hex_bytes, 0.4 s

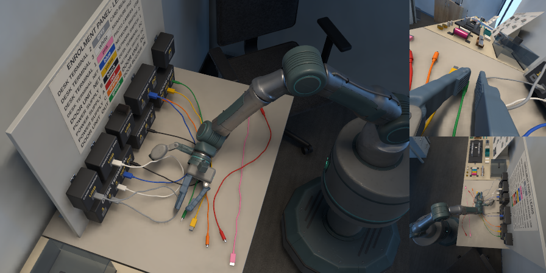R -88 1213 577, -39 33 -86, -92 -15 36, 16. Base. Camera 1254, -1 82 57, 100 1 0

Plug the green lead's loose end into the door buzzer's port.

74079A83D7EA8067F2D60800800800
